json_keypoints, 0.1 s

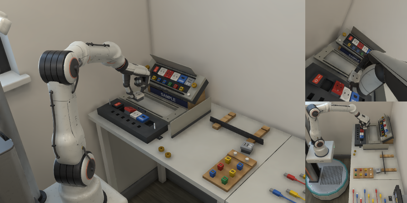R 577 254 141, 1 -1 -100, 100 -5 1, 22, tips 22 36 176, 21 97 178, 9 64 89, -14 60 80, -31 60 72. Base. Camera -303 -835 929, 57 64 -52, 71 -70 -8
{"arm": {"points": [575.9, 254.5, 261.4, 556.1, 254.6, 141.1, 598.5, 252.5, 141.6], "thumb": [21.6, 36.5, 176.0], "index": [21.3, 96.7, 177.6], "middle": [9.0, 63.7, 89.2], "ring": [-14.0, 60.0, 79.8], "little": [-31.0, 59.6, 72.0]}, "base": [0.0, 0.0, 0.000]}

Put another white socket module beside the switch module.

{"arm": {"points": [550.0, 302.7, 248.5, 535.8, 303.2, 128.6, 562.8, 302.5, 128.4], "thumb": [23.5, 56.4, 170.9], "index": [24.6, 76.4, 171.9], "ring": [-14.2, 60.4, 79.6], "little": [-30.5, 59.5, 71.8]}, "base": [0.2, 0.0, 0.000]}
